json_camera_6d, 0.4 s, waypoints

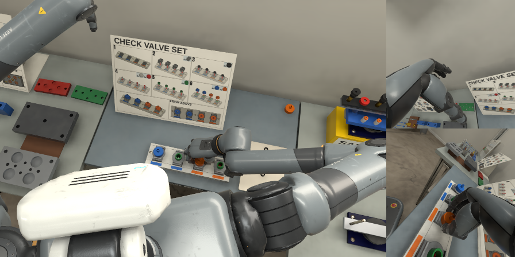R 21 110 1031, 0 42 91, -98 -20 9, 26, tips 18 23 123, 25 66 124, 6 67 124, -14 43 56. L -242 -289 712, 0 42 91, 21 89 -41, 96, tips 17 13 122, 29 -106 123, 6 -107 125, -18 -107 121. Camera 1032, 0 -42 -91
{"right": {"position": [0.021, 0.110, 1.031], "rotation": [-0.221, 0.885, -0.410, -0.975, -0.202, 0.089], "gripper": 0.026, "thumb": [0.018, 0.023, 0.123], "index": [0.025, 0.066, 0.124], "middle": [0.006, 0.067, 0.124], "ring": [-0.014, 0.043, 0.056]}, "left": {"position": [-0.242, -0.289, 0.712], "rotation": [0.978, -0.189, 0.086, 0.208, 0.889, -0.409], "gripper": 0.096, "thumb": [0.017, 0.013, 0.122], "index": [0.029, -0.106, 0.123], "middle": [0.006, -0.107, 0.125], "ring": [-0.018, -0.107, 0.121]}}

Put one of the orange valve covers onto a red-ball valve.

{"right": {"position": [0.023, 0.115, 1.042], "rotation": [-0.224, 0.882, -0.413, -0.975, -0.205, 0.092], "gripper": 0.012, "thumb": [0.021, 0.061, 0.108], "index": [0.024, 0.049, 0.119], "middle": [0.006, 0.049, 0.117], "ring": [-0.013, 0.042, 0.057]}, "left": {"position": [-0.242, -0.290, 0.714], "rotation": [0.979, -0.185, 0.085, 0.204, 0.889, -0.411], "gripper": 0.096, "thumb": [0.017, 0.013, 0.122], "index": [0.029, -0.106, 0.123], "middle": [0.006, -0.107, 0.125], "ring": [-0.018, -0.107, 0.121]}}
